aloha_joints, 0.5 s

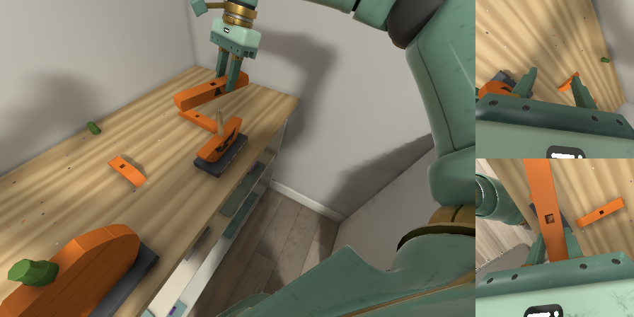R joints 123 39 -102 77 -91 104 -97, 582 -200 224, -6 32 -95, 98 19 1, 33. L joints 125 66 -84 121 136 -123 -14, 473 308 269, 33 5 -94, 88 -37 29, 63. Torso joints 231. Base. Camera 182 -34 459, 56 -28 -78, -45 -89 0
[2.187, 1.159, -1.471, 2.116, 2.376, -2.140, -0.253, 0.58, 2.139, 0.678, -1.772, 1.338, -1.595, 1.814, -1.691, 0.30, 0.231, 0.000, 0.000, 0.000]

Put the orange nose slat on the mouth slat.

[2.186, 1.159, -1.471, 2.116, 2.376, -2.139, -0.254, 0.58, 2.141, 0.602, -1.829, 1.227, -1.593, 1.935, -2.118, 0.21, 0.231, 0.000, 0.000, 0.000]
